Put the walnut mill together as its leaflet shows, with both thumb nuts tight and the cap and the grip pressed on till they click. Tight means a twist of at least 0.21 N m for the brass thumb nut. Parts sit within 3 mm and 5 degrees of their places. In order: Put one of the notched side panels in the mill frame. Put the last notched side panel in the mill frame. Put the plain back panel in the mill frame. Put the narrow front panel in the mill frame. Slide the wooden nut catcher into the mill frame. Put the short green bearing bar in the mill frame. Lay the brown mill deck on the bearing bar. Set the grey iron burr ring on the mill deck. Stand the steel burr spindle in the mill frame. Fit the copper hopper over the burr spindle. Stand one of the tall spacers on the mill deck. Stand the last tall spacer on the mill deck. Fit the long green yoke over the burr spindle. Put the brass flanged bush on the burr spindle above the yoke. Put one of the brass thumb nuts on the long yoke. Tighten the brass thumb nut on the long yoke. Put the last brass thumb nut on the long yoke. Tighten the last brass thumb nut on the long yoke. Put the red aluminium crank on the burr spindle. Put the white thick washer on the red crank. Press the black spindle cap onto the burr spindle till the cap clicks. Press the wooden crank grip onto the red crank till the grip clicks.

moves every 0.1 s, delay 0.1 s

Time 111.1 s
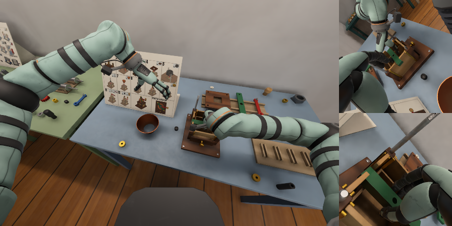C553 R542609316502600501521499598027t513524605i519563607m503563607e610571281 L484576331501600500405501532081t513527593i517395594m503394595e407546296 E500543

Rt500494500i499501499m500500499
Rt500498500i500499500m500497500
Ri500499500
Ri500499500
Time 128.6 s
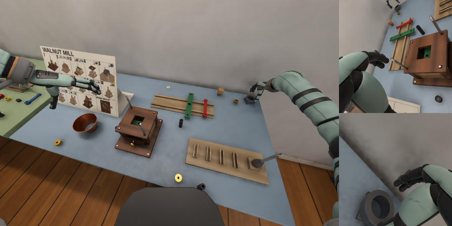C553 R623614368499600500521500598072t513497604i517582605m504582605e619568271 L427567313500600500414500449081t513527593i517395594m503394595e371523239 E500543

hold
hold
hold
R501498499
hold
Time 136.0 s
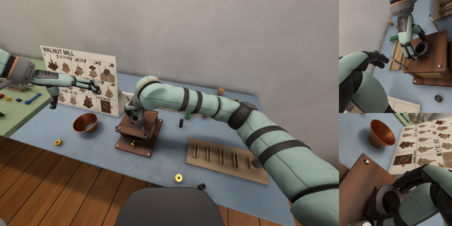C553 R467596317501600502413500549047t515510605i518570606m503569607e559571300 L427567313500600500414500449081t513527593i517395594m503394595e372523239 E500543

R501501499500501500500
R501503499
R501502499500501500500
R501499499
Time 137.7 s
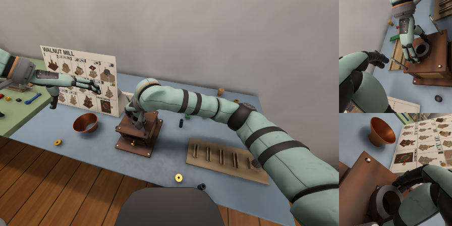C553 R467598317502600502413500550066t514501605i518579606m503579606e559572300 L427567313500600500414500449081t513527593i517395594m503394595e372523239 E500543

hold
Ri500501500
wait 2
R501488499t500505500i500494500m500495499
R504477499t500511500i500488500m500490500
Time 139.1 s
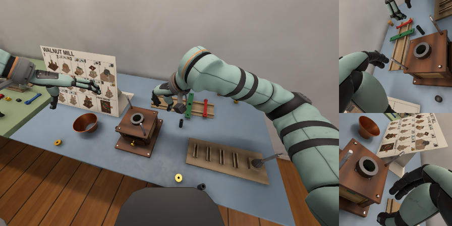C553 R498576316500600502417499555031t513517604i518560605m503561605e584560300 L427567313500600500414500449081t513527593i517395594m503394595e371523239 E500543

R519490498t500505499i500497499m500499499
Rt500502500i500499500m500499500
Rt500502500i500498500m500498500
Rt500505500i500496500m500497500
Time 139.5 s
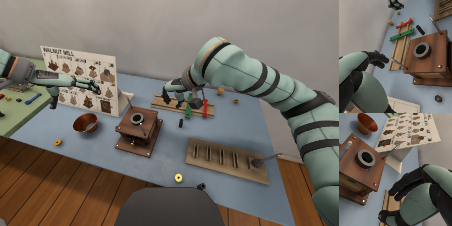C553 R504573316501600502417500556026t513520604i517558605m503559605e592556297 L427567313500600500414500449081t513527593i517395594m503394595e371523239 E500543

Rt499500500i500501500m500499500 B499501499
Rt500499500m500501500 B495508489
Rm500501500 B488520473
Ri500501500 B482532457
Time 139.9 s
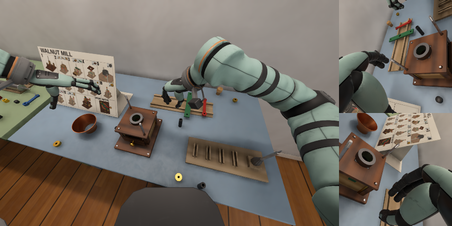C554 R504573316501600501417500556025t513521604i518558605m503558605e590556298 L426567313500600499414499449081t513527593i517395594m503394595e371523237 E500543

B477541446
B475544442
B478541447
B482532458
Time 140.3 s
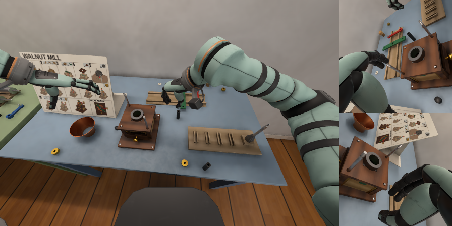C553 R504573316502600502417500556026t513520604i518559605m503558605e592556298 L427567313500600500414500449081t513527593i517395594m503394595e372523239 E500543

B489519475
hold
hold
hold
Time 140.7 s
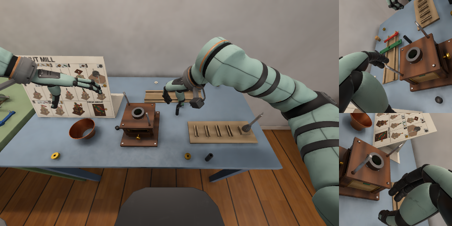C553 R505573317502600502417500556026t513520604i518559605m503558605e594556297 L428567314500600500414500449081t513527593i517395594m503394595e372524241 E500543

hold
hold
hold
hold
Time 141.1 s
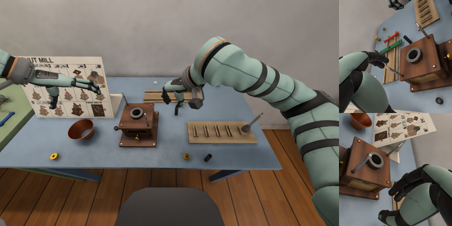C553 R504573316502600502417500556026t513520604i518559605m503558605e592556298 L427567313500600500414500449081t513527593i517395594m503394595e372523239 E500543

hold
hold
hold
R518500498500501500500
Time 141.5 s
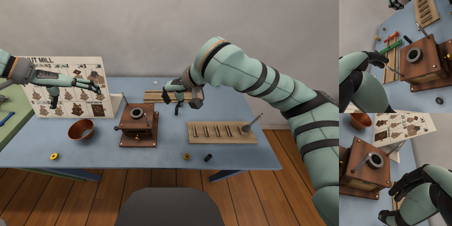C553 R504573316501600502417500556026t513520604i518559605m503558605e592556297 L427567313500600500414500449081t513527593i517395594m503394595e371523239 E500543

R536501498500502500500
R548502498500503500500
R553503499500503500500e542506468
R554503499499503500500e541506464
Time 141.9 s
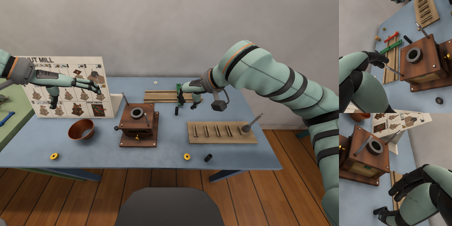C553 R520574316501600502419500559026t513520604i518559605m503558605e604556290 L427567313500600500414500449081t513527593i517395594m503394595e371523239 E500543

R553503498499503500500e539502461
R553503498499503500500e536499458
R553503499499503499500e532497456
R554503499500504499500e527495455
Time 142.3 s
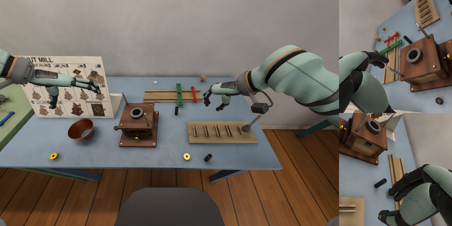C553 R540576315500600501421500562026t513520604i518559605m503558605e622557272 L427566313500600500414500449081t513527593i517395594m503394595e371523239 E500543

R554504498500504499500e524493454
R553504498499503500500e519493457
R553503499499503500500e514494461
R553503499499503499500e511496464
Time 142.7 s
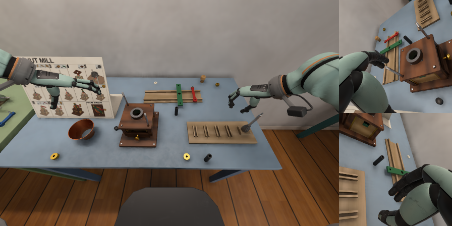C553 R566578316500600501425499566026t513520604i518559605m503558605e632555253 L427567314500600500414500449081t513527593i517395594m503394595e371524240 E500543

R553503499500503499500e507501469
R549503498500503499500e504505476
R541502498499503499500
R524501499
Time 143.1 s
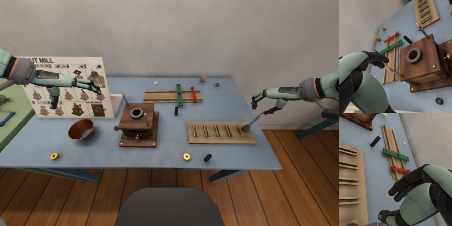C553 R588580315499600500428499569026t513520604i518559605m503558605e636556238 L427567314500600500414500449081t513527593i517395594m503394595e371524240 E500543

R508500499
R501499499
R500498499
hold
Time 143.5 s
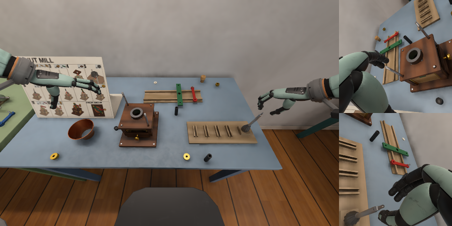C553 R592580315500600500428500570026t513520604i518559605m503558605e636557236 L427567314500600500414500449081t513527593i517395594m503394595e371524240 E500543

hold
R499498499
hold
hold
hold
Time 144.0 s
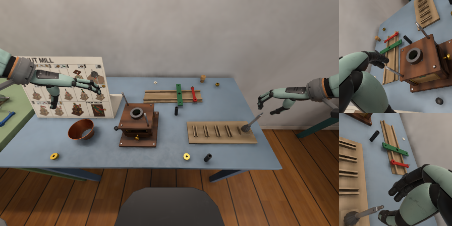C553 R592580315500600500428500570026t513520604i518559605m503558605e636556236 L427567314500600500414500449081t513527593i517395594m503394595e371524240 E500543

R499507498
R499515498
R499519499
R499520499
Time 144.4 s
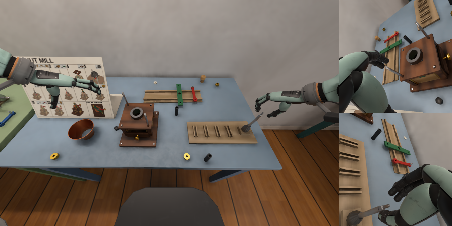C553 R592585315500600500428500570026t513520604i518559605m503558605e636559235 L427567314500600500414500449081t513527593i517395594m503394595e371524240 E500543

R500519499
R500516499
R500509499
hold
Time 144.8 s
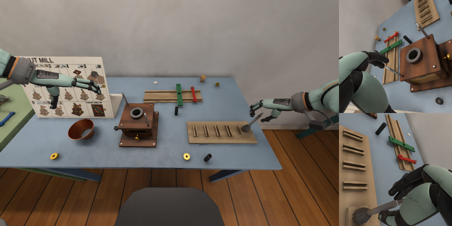C553 R592593315500600500428500570026t513520604i518559605m503558605e635564234 L427567314500600500414500449081t513527593i517395594m503394595e371524240 E500543

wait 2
Rt499503501i501497500m499497500
Rt499504501m500496500
Rt500505500
Rt501507499i500497500m500496499
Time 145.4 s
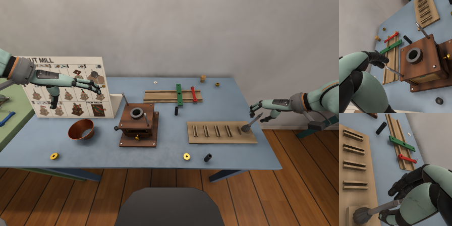C553 R592594315500600500429500570023t512522605i518557605m503556605e635565234 L427567314500600500414500449081t513527593i517395594m503394595e371524240 E500543

Rt501507499i500497500m500495499
Rt501506500i500497500
Rt501506500i500497500m500496499
Rt501506500i500496500m500496499
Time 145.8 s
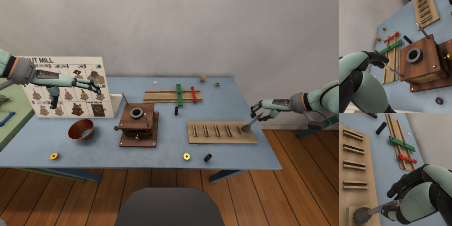C553 R592593315500600500429500570011t513529604i518554605m503551604e635565234 L427567314500600500414500449081t513527593i517395594m503394595e371524240 E500543

Rt500508498i500496499m500496498
Rt500509498i500495499m500496499
Rt499509497i499495498m501496498
Rt499509497i499496499
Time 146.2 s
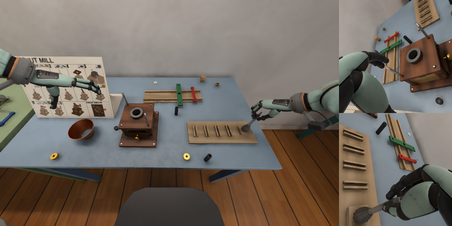C553 R592593315500600500429500570003t514534604i518549605m503549603e635565234 L427567314500600500414500449081t513527593i517395594m503394595e371524240 E500543

R500497499t499510497i499496499
R500488499t499510496
R497478499t499511496m500496499e502491503
R486475499
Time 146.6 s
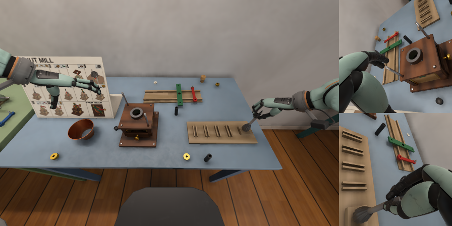C553 R592590315500600500429500570002t514535604i518549605m504549604e635563234 L427567314500600500414500449081t513527593i517395594m503394595e371524240 E500543

R472475500
R459479502
R451485503501500501500
R447488503e491497536
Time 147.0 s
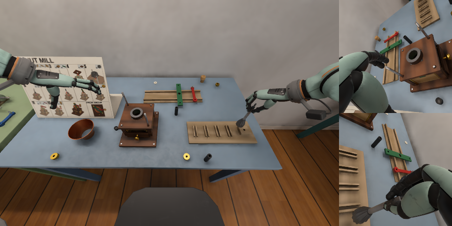C553 R578582316501600499429501570001t514536604i518549605m503550605e635556242 L427567314500600500414500449081t513527593i517395594m503394595e371524240 E500543

R446488502e487503542
R446488502e482505546
R446488502e478505548
R446487502e472503549
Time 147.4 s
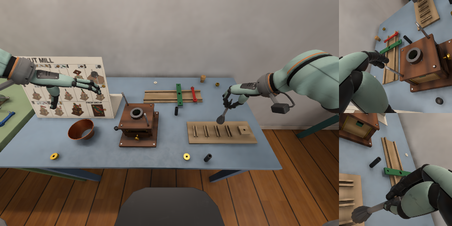C553 R554578318501600500429501570001t514536604i518549605m503550605e630555259 L427567314500600500414500449081t513527593i517395594m503394595e371524240 E500543

R446487503501501501500e467502549
R446487503
R446488502
R446488502
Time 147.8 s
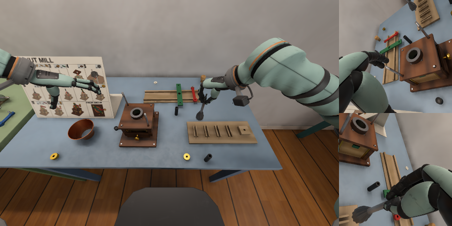C553 R531573319501600500429501571001t514536604i518549605m503550605e616555280 L427567313500600500414500449081t513527593i517395594m503394595e371524239 E500543

R446488502
R446488502e450494532
R446488502
R447488502
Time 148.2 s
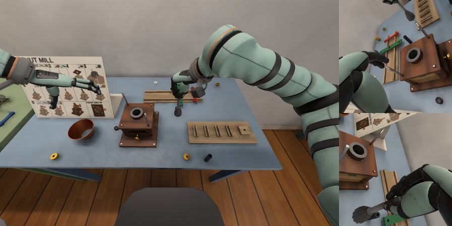C553 R507569321501600500429501571001t514536604i518549605m503550605e596550296 L427567313500600500414500449081t513527593i517395594m503394595e371523239 E500543

R447488502
R447488502
R447488502e448493509
R448488502501501502500e448494505
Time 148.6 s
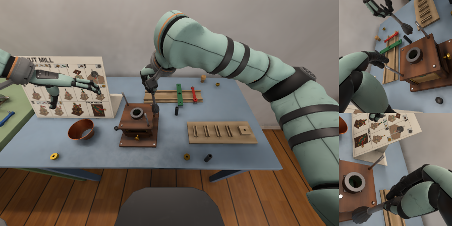C553 R484564323501600500429501571001t514536604i518549605m503550605e574544304 L427567313500600500414500449081t513527593i517395594m503394595e372523239 E500543

R451491501e452494501
R467500500
R484509499
R495508499
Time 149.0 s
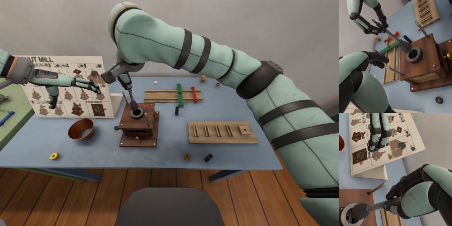C553 R467563324500600500430500571001t514536604i518549605m503550605e555541305 L427567313500600500414500449081t513527593i517395594m503394595e372523239 E500543

hold
hold
hold
R501502497501499502500
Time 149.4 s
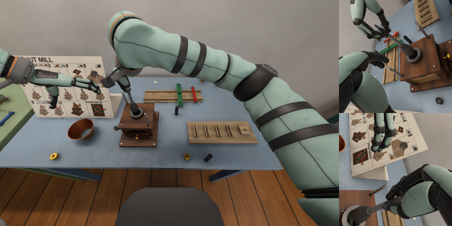C553 R465565324500600500430500571001t514536604i518549605m503550605e553543305 L427566313500600500414500449081t513527593i517395594m503394595e372523239 E500543

R502506497502498503500
R504508497502498503500
R504507497502498503500
R502503498
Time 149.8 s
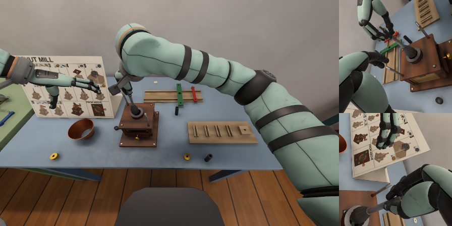C553 R466569323496600503428495570001t514536604i518549605m503550605e556547305 L427566313500600500414500449081t513527593i517395594m503394595e372523239 E500543

hold
hold
hold
hold
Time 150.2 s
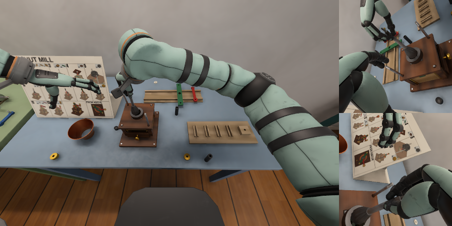C553 R466569323495600503428494569001t514536604i518549605m503550605e557549305 L427566313500600500414500449081t513527593i517395594m503394595e372523239 E500543

R502498499
R503498499
R503498499
R502498499
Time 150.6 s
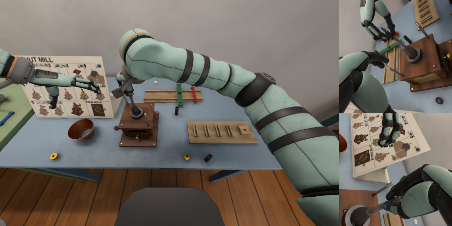C553 R466570323495600503428494569001t514536604i518549605m503550605e557549305 L427566313500600500414500449081t513527593i517395594m503394595e372523239 E500543

hold
hold
R501503498502500500500
R500509498503501500500
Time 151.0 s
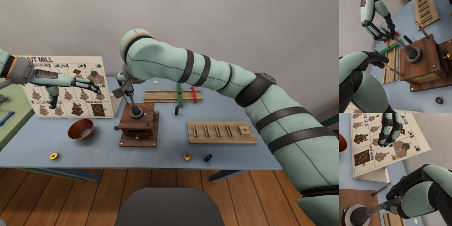C553 R467570323495600504428494569001t514536604i518549605m503550605e557549305 L427566313500600500414500449081t513527593i517395594m503394595e372523239 E500543

R500513499502501500500
R501514499
R502509499
hold
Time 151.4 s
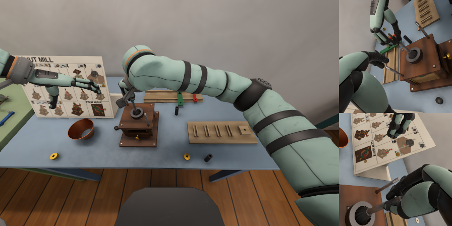C553 R466576323495600506429492570001t514536604i518549605m503550605e557553304 L427567313500600500414500449081t513527593i517395594m503394595e372523239 E500543

hold
hold
hold
hold
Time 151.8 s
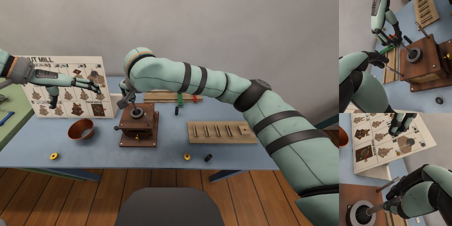C553 R466577323495600506429492570001t514536604i518549605m503550605e558553304 L427566313500600500414500449081t513527593i517395594m503394595e372523239 E500543

R500497498
hold
hold
hold
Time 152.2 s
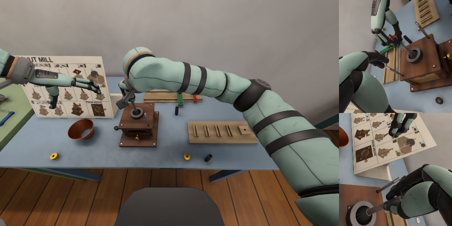C553 R466577323495600506429492570001t514536604i518549605m503550605e557553304 L427566313500600500414500449081t513527593i517395594m503394595e372523239 E500543

R502502499
R502505499501501500500
R501503499
R501500498500500500500
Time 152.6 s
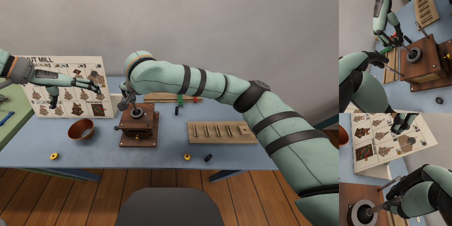C553 R466578323495600507429492570001t514536604i518549605m503550605e558554304 L427566313500600500414500449081t513527593i517395594m503394595e372523239 E500543

R501498498
hold
R501498499
R501503499500501500500
R502507498
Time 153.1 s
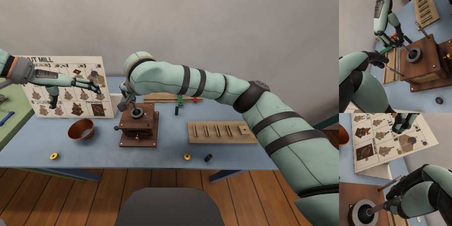C553 R466579323495600507429492570001t514536604i518549605m503550605e558554304 L427566313500600500414500449081t513527593i517395594m503394595e372523239 E500543

R502504498
R501499499
hold
hold
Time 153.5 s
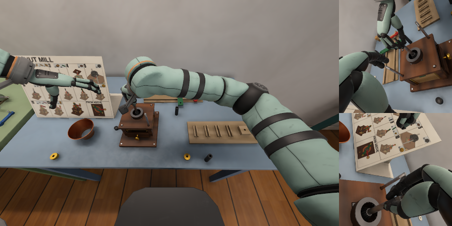C553 R466581323496600506430492571001t514536604i518549605m503550605e558556304 L427566313500600500414500449081t513527593i517395594m503394595e372523239 E500543

R501499499t499502499i500497499m500496499
Rt500501500i500499500m500499500
Rt500499500i500501500m500501500
Ri500502500m500502500
Rt500499500i500502500m500503500
Rt500498500i500503500m500503500
Rt500492500i500506500m500506500
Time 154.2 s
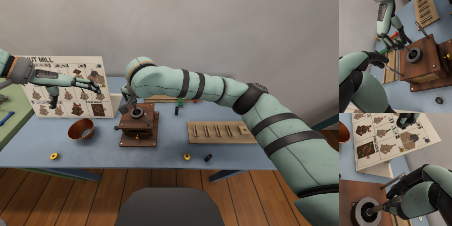C553 R466581323496600506430492571005t514534604i518551605m503552605e558556304 L427567313500600500414500449081t513527593i517395594m503394595e372523239 E500543

Rt499490500i500507500m500506500
Rt499491500i500505500m500503500
Ri500501500
Rm500499500
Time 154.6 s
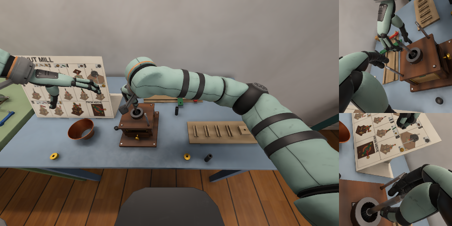C553 R466581323496600506430492571021t513525604i518558605m503557605e558556304 L427566313500600500414500449081t513527593i517395594m503394595e372523239 E500543

hold
Rt500499500
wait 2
R501487499
R501475499
R503464498
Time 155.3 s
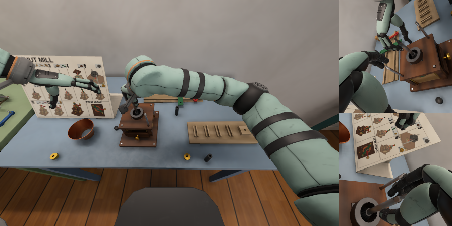C553 R466581323496600506430492571021t513523604i518557605m503556605e557555304 L427566313500600500414500449081t513527593i517395594m503394595e372523239 E500543

R508458497
R523465496500502499500
R539478494e530489499
R548489493499502500500e540498497
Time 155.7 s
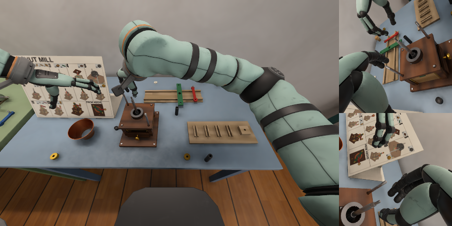C553 R471564322496600507430493571021t513523604i518557605m503556605e561544305 L427567313500600500414500449081t513527593i517395594m503394595e372523239 E500543

R551496492498503499500e544500494
R551499492498503499500e545501491
R551499492499503499500e546500487
R551499492498503498500e547500484
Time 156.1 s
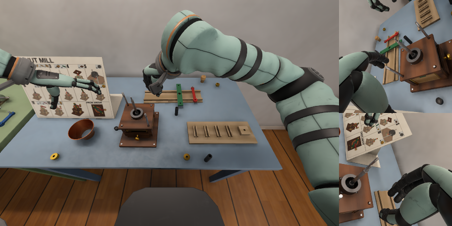C553 R492562320496600506433493574021t513523604i518557605m503556605e580544303 L427567313500600500414500449081t513527593i517395594m503394595e371524239 E500543

R551499492498502498500e546500480
R551499492498502499500e545502476
R552499492498503499500e544502472
R552499492498503498500e543501468
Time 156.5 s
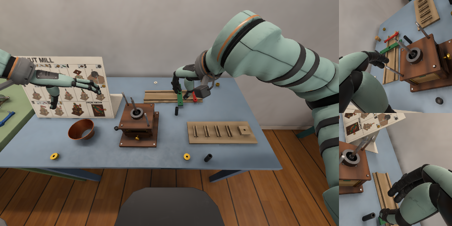C553 R514562316497600504436495576021t513523604i518557605m503556605e600544294 L427567313500600500414500449081t513527593i517395594m503394595e371523239 E500543

R552500492498503498500e542500463
R552499492e540500458
R551499492499502499500e537498454
R551500492498503499500e533494450
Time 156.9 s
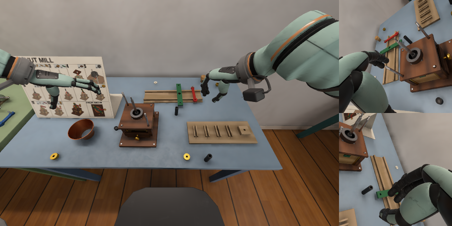C553 R536561313499600503438497579021t513523604i518557605m503556605e619544277 L427567313500600500414500449081t513527593i517395594m503394595e371523239 E500543

R551500492498503498500e528492448
R547499492498503498500
R540500493
R523500496499501499500
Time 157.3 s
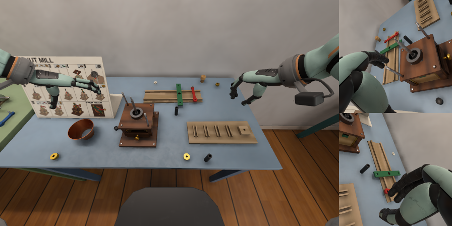C553 R558561310500600501442499581021t513523604i518557605m503556605e632540254 L427567313500600500414500449081t513527593i517395594m503394595e371523240 E500543

R508499498
hold
hold
hold
